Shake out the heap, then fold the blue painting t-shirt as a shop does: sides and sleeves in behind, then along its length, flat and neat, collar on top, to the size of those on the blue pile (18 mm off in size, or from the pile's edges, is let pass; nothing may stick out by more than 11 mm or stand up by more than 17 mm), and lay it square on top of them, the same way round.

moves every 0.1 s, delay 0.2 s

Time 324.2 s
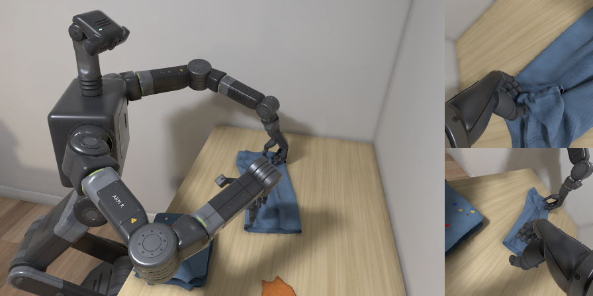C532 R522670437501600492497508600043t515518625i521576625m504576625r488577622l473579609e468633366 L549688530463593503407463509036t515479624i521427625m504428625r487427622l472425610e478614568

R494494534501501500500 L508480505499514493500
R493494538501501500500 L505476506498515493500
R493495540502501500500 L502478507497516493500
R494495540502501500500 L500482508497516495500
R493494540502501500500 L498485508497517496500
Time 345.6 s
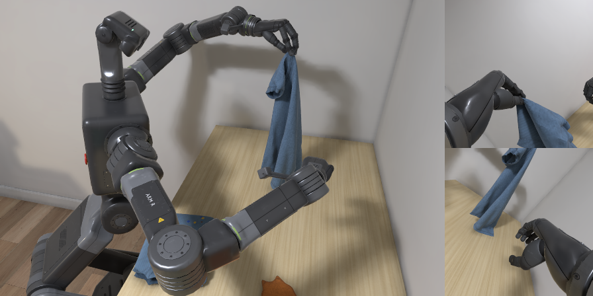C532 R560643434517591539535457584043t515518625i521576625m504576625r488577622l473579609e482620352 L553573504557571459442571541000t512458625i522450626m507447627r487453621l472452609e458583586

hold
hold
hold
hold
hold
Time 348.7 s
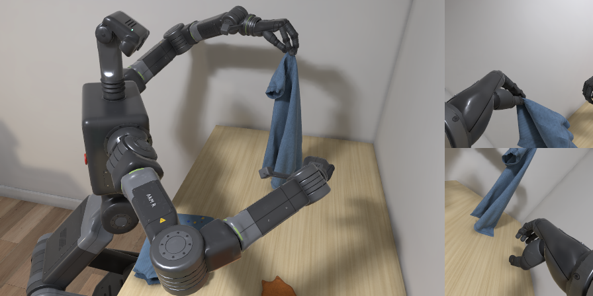C532 R561643434516590540533457584043t515518625i521576625m504576625r488577622l473579609e484622353 L553573504558571459444570544000t512458625i522450626m507447627r487453621l472452609e459584585

R512497506502496500500 L501493498509507494500
R513496507502495499500 L502493498510507493500
R513496506502495499500 L502493498510508493500
R513496506502495499500 L502494497510508493500
R513496506502496499500 L502493497510508493500
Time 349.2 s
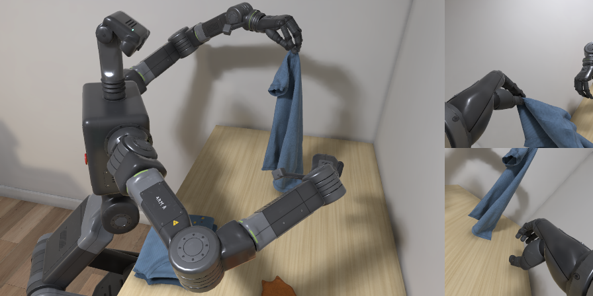C532 R567642437514589544527454584043t515518625i521576625m504576625r488577622l473579609e491626357 L555570503560571464456568559000t512458625i522450626m507447627r487453621l472452609e463586582

R512497507502496499500 L502494497510507494500
R512497507503495500500 L501493498509507494500
R513496507503495500500 L501493497510507493500
R513496507502495499500 L502493498510508493500
R513496507502495499500 L502493497510508493500
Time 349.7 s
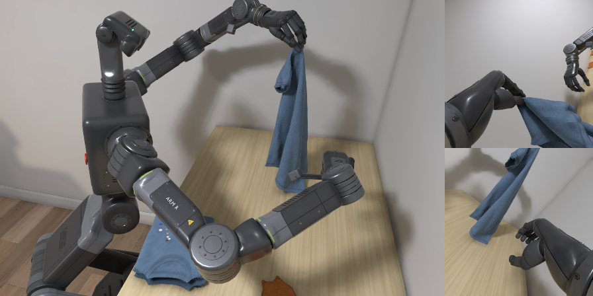C532 R575641440510586549519450584043t515518625i521576625m504576625r488577622l473579609e501631367 L557567501564570468474559576000t512458625i522450626m507447627r487453621l472452609e469588576

R513497506502495499500 L502494497510508494500
R512497506502495499500 L502494497510507494500
R512497507502495499500 L501493497510507493500
R512497507502496500500 L501493498510507493500
R513496507502496500500 L501494498509507494500
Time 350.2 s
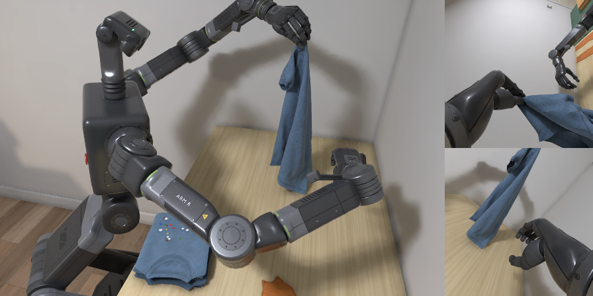C532 R581639443507584553512446584043t515518625i521576625m504576625r488577622l473579609e508633375 L559565500567568471490548587000t512458625i522450626m507447627r487453621l472451609e473587570

R512497506502496499500 L501494498509507494500
R511497506501496499500 L501495498508507494500
R507498504501497500500 L501495499507505495500
R504497504501498500500 L500496499505503497500
R501498502
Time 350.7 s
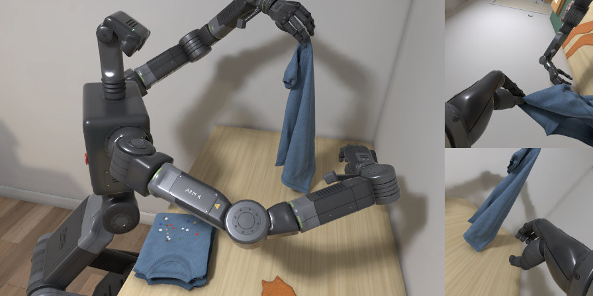C532 R588639446503582557505443582043t515518625i521576625m504576625r488577622l473579609e516631386 L561563498571565473505533594000t512458625i522450626m507447627r487453621l472452609e476584562

hold
L498499501
hold
hold
hold
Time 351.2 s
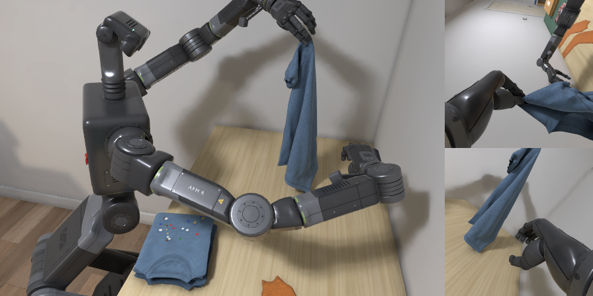C532 R590638447502582557503443582043t515518625i521576625m504576625r488577622l473579609e517630389 L561562498572565474509529595000t512458625i522450626m507447627r487453621l472452609e476582560

L498499501500501500500
hold
hold
L498498500500500499500
hold
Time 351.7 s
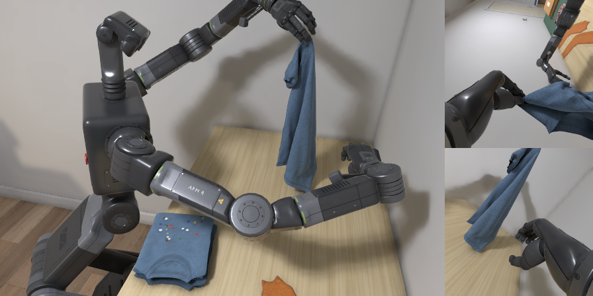C532 R590638447502582557503443582043t515518625i521576625m504576625r488577622l473579609e517630389 L561562498571565473509529595000t512458625i522450626m507447627r487453621l472452609e476582560

L498499501
hold
hold
hold
hold
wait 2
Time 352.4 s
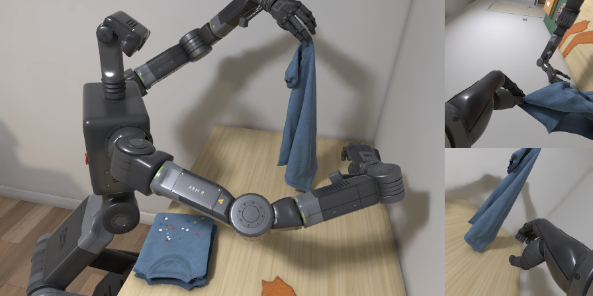C532 R590638447502582557504443582043t515518625i521576625m504576625r488577622l473579609e517630389 L561562498572564473509529595000t512458625i522450626m507447627r487453621l472452609e476583560

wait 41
L498499502
L501502505
L505507510501499500500
L510514516501498499500e501505505
L513519520502497499500
L513524524502497499500
L513527525502498499500
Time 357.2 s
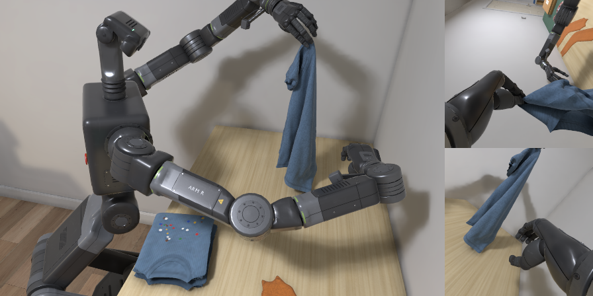C532 R590638447502582557504443582043t515518625i521576625m504576625r488577622l473579609e517630389 L565566502573564476508528596000t512458625i522450626m507447627r487453621l472452609e476585562

L511530527503498500500
L509531527504498501500
L507532527504498502500
L506534526504499502500
L504535523504499503500e498514510
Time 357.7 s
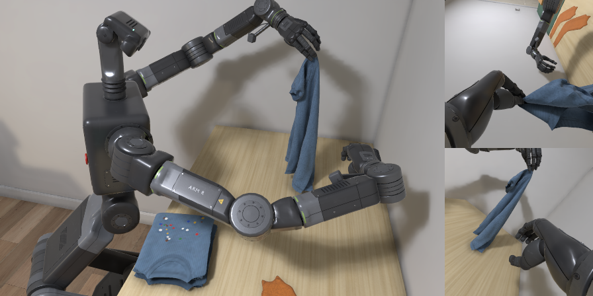C532 R590638447502582557504443582043t515518625i521576625m504576625r488577622l473579609e517630389 L571580514573565481504523597000t512457625i522450626m507447627r487453621l472452609e477592567

L500535516503499503500
L495535510503499504500
L491536505502499504500
L486535505501500505500
L481535505501500505500e490518519
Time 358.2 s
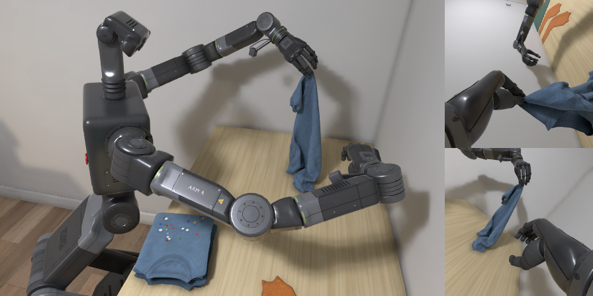C532 R590638447502582557504443582043t515518625i521576625m504576625r488577622l473579609e517630389 L573598524570570487501517598000t512457625i522450626m507447627r487453621l472452609e475600573

L477535506501500505500e485517522
L474536507501500505500e483517523
L472535507501500506500
L472534507501500506500
L472534506500501506500
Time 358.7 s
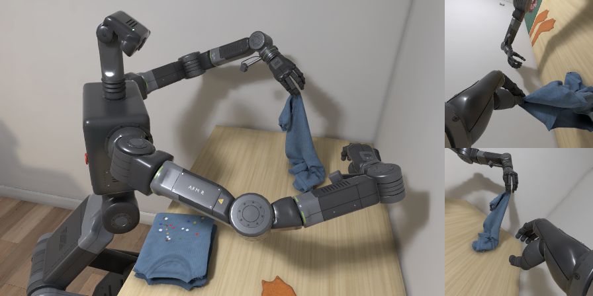C532 R590638447502582557504443582043t515518625i521576625m504576625r488577622l473579609e517630389 L563617527564576489499515599000t512457625i522450626m507447627r487453621l472452609e469610584

L473534506500500505500
L474533505501500506500e483514514
L474532505501500506500e483510513
L474532504500500506500e483510512
L473533505500499506500
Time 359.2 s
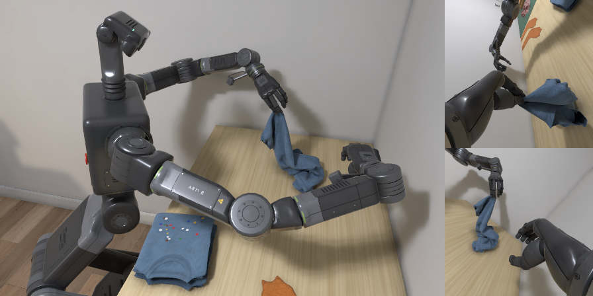C532 R590638447502582557503443582043t515518625i521576625m504576625r488577622l473579609e517630389 L548637530556583490497513599000t512457625i522450626m507447627r487453621l472452609e458619595

L472531504501499506500
L471531504501499507500
L471530504500499507500
L471530503500499506500
L469529503501499506500
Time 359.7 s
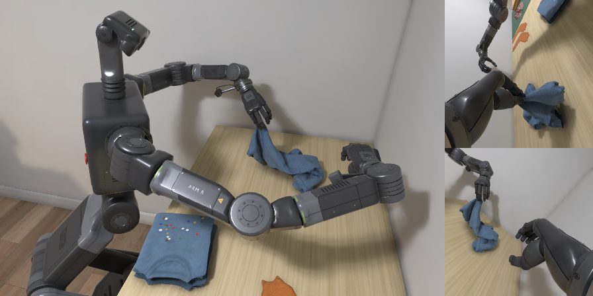C532 R590638447502582557504443582043t515518625i521576625m504576625r488577622l473579609e517630389 L536652531548588492495512599000t512457625i522450626m507447627r487453621l472452609e450624600

L469528503501499507500e483505508
L469526503500498508500e482503508
L468526503500498508500
L466525502501498508500
L466525501501498509500
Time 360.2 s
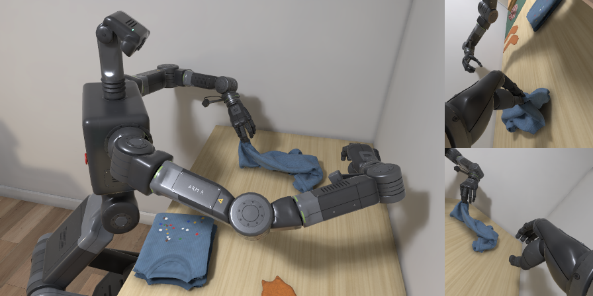C532 R590638447502582557504443582043t515518625i521576625m504576625r488577622l473579609e517630389 L521668533537593493491511599000t512458625i522450626m507447627r487453621l472452609e440628604

L469521501500498508500
L471519501500498508500
L476514501500498506500
L483510501500499504500
L490505500
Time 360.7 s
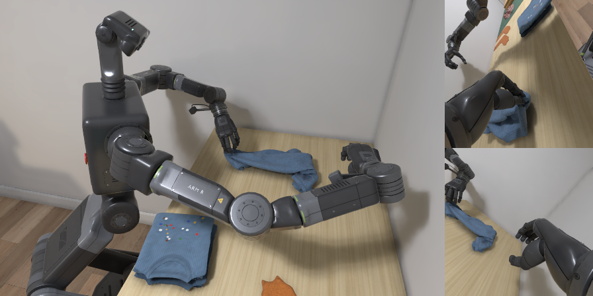C532 R590638447502582557504443582043t515518625i521576625m504576625r488577622l473579609e517630389 L503681534523597496485508599000t512458625i522450626m507447627r487453621l472452609e430631607

L496501500500500501500
L499499500
hold
hold
hold
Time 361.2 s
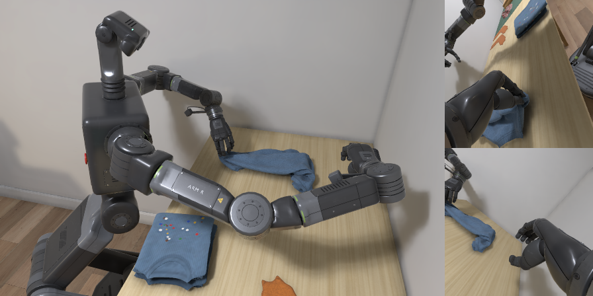C532 R590638447502582557504443582043t515518625i521576625m504576625r488577622l473579609e517630389 L500683534520598496484508598000t512458625i522450626m507447627r487453621l472452609e429631608

hold
L500500500
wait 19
R499499508t500499499i500502500m500501500r500501500l500501500
R498499518499500500500
R496500530497500500500t500499500e503500505
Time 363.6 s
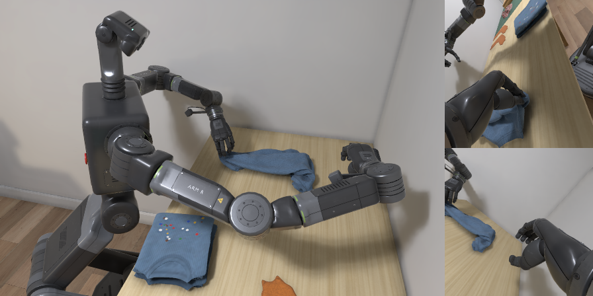C532 R590638447502582557504443582043t515518625i521576625m504576625r488577622l473579609e517630389 L500683534520598496484508598000t512458625i522450625m507447627r487453621l472452609e429631608

R495500538496501500500e503500506 Le501497501
R494501544496501500500e504502511
R493501549497502500500e505503514
R492504550496502500500e506502516
R492505550496502500500e507501518
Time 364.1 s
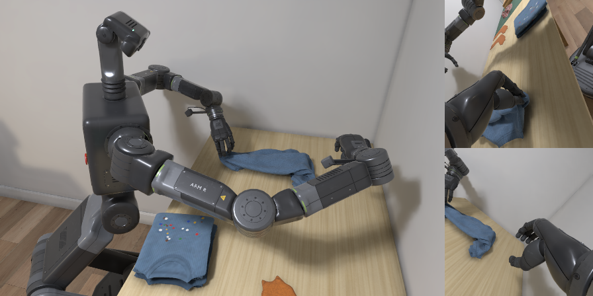C532 R588639462502585553504447584046t515516624i521577625m504577625r488577622l472580609e519631392 L500683534520598496484508598000t512458625i522450625m507447627r487453621l472452609e429630608

R492505549496501500500
R491505549496502500500
R490505548496502500500
R489506548496502500500
R489507548496501500500
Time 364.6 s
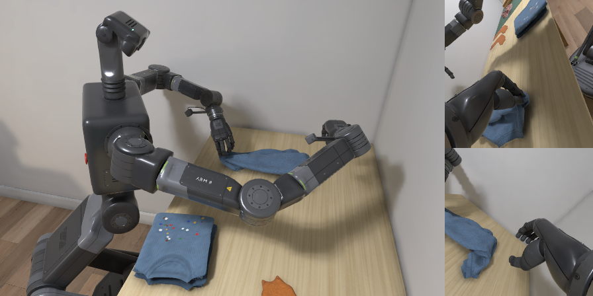C532 R584642490503589546508454588046t515517624i521577625m504577625r488577622l472580609e523631404 L500683534520598496484508598000t512458625i522450625m507447627r487453621l472452609e429630608

R489507548496502500500e505495527
R488508547496502500500e505494528
R487509546495502500500e504494531
R487511545495502500500e503495534
R486511545495502500500
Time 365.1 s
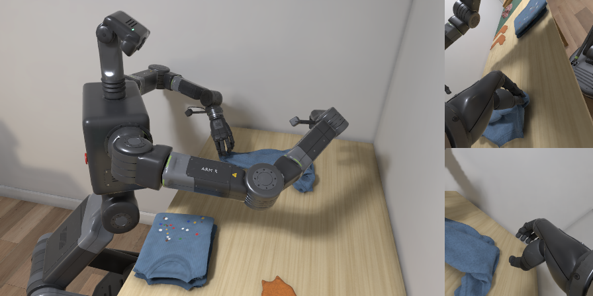C532 R579646512504592540510460591046t515517624i521577625m504577625r488577622l472580609e525630416 L500683534520598496484508598000t512458625i522450625m507447627r487453621l472451609e429630608

R485513545494502500500
R484514545494502501500
R484515545495502501500
R484516544495502500500
R484515540495501500500
